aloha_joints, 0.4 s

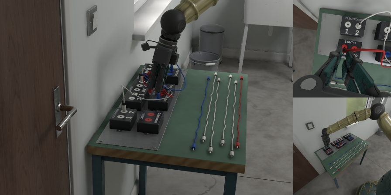R joints 130 3 37 78 -41 -53 61, 891 59 184, 22 5 -97, -27 -96 -11, 12. Torso joints 511. Camera 845 1581 802, 5 -91 -40, -100 -6 2
[2.269, 0.052, 0.654, 1.356, -0.713, -0.917, 1.065, 0.10, 0.511]

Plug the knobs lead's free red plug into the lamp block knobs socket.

[2.251, -0.030, 0.571, 1.425, -0.855, -0.780, 1.083, 0.00, 0.513]
